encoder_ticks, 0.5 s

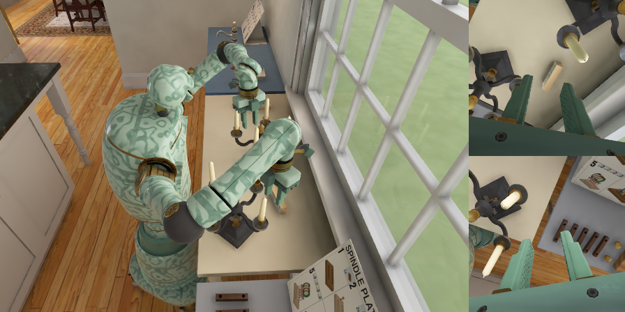R joints 153 58 -110 92 -123 150 -61, 434 -359 392, 0 0 -100, 58 -82 0, 34. L joints 135 20 -87 100 -98 116 -21, 406 33 349, 7 -5 -100, 91 42 4, 34. Torso joints 269. Base. Camera 296 -880 1023, 4 74 -68, 100 -5 0
3787,2703,795,3100,647,3757,1354,34,3582,2277,1056,3188,936,3370,1810,34,269,0,0,2048

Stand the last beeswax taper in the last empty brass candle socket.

3788,2702,795,3101,646,3757,1353,34,3621,2510,990,3276,910,3436,1750,34,269,0,0,2048
